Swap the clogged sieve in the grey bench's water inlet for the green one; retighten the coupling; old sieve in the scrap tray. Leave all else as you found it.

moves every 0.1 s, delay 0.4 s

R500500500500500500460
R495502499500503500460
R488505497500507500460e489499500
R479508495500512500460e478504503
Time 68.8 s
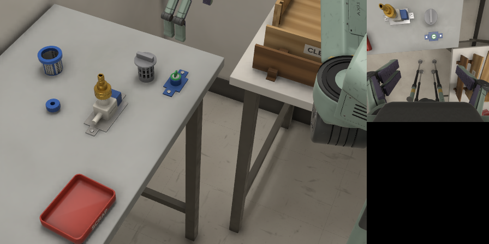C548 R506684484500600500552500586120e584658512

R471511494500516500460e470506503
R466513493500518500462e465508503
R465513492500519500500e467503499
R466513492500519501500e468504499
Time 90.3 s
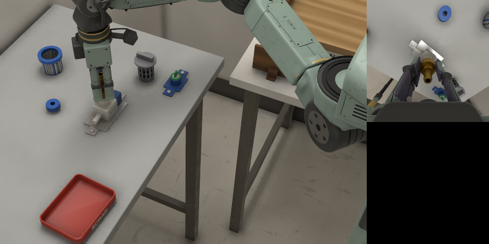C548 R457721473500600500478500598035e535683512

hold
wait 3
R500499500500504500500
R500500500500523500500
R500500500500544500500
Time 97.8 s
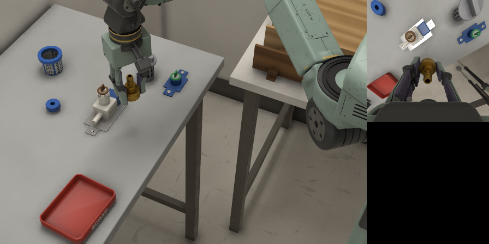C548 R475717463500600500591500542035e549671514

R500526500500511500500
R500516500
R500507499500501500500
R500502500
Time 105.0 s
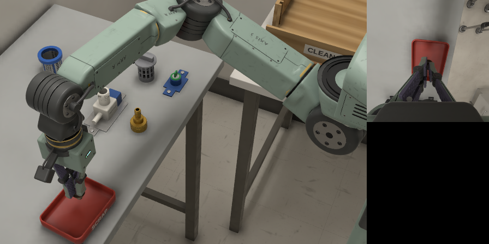C548 R450726409500600500591500459003e506675479

R500505500
hold
hold
R500502500500500500516
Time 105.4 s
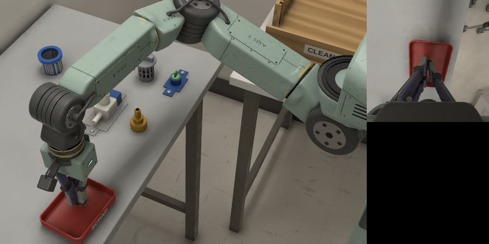C548 R450733409500600500591500459003e505678480

hold
hold
hold
hold
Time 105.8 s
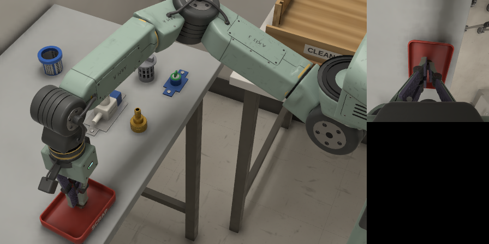C548 R450733409500600500591500459003e505678480

hold
R500495500
R500487500
R501475502
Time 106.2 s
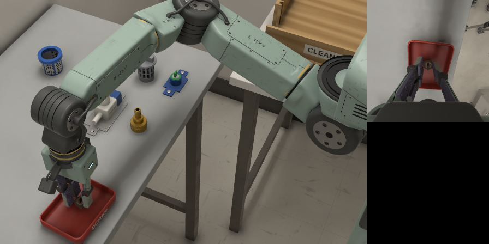C548 R450734409500600500591500459022e505678480

R502463504
R506458513
R513463526
R520475538
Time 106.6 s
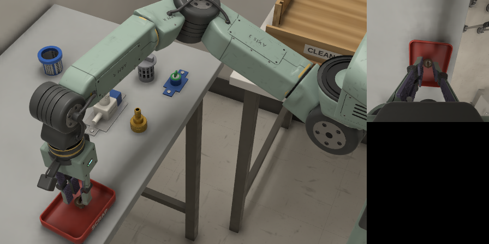C548 R450729409500600500591500459022e506676480

R524487546
R525496548
R525500548
R525500548
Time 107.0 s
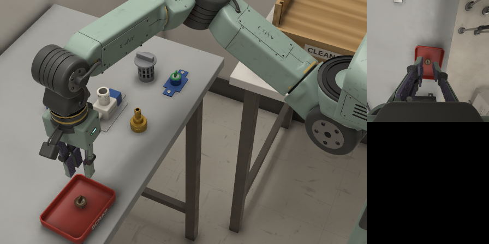C548 R455714418499600500591501459022e513669486

R526500550
R526501550
R525501549
R524501548
